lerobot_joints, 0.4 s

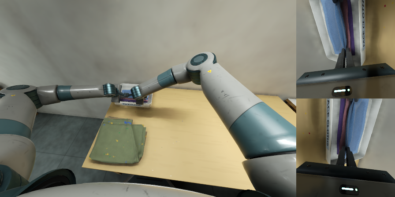R joints 92 -5 -125 86 -127 63 23, 686 101 858, 59 -1 -81, 81 -2 59, 7. L joints 72 50 -97 109 36 -61 -15, 690 274 858, 59 -1 -81, -81 1 -59, 5. Torso joints 749. Base. Head 5 48. Camera 135 10 1472, 66 6 -75, 9 -100 0
{"right_j1.pos": 92.0, "right_j2.pos": -5.2, "right_j3.pos": -125.0, "right_j4.pos": 86.5, "right_j5.pos": -126.7, "right_j6.pos": 62.9, "right_j7.pos": 23.1, "right_grip.pos": 5, "left_j1.pos": 72.1, "left_j2.pos": 49.8, "left_j3.pos": -96.6, "left_j4.pos": 108.8, "left_j5.pos": 35.6, "left_j6.pos": -60.9, "left_j7.pos": -14.6, "left_grip.pos": 4, "t1.pos": 749.3, "forward.pos": 0.0, "left.pos": 0.0, "turn_left.pos": 0.0, "pan.pos": 5.1, "tilt.pos": 48.0}

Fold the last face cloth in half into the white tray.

{"right_j1.pos": 92.3, "right_j2.pos": -4.5, "right_j3.pos": -124.4, "right_j4.pos": 86.0, "right_j5.pos": -124.5, "right_j6.pos": 61.4, "right_j7.pos": 20.5, "right_grip.pos": 15, "left_j1.pos": 73.0, "left_j2.pos": 49.5, "left_j3.pos": -96.9, "left_j4.pos": 108.0, "left_j5.pos": 38.4, "left_j6.pos": -61.0, "left_j7.pos": -16.7, "left_grip.pos": 15, "t1.pos": 749.3, "forward.pos": -0.1, "left.pos": 0.1, "turn_left.pos": 0.0, "pan.pos": 5.1, "tilt.pos": 48.0}
